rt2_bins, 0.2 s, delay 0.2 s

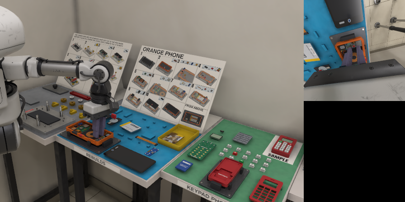R 596 29 47, -8 5 -100, -100 1 8, 14. Base. Camera -25 -634 550, 75 53 -39, 59 -81 3

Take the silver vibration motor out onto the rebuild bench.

0 128 128 127 128 128 128 222 128 128 128
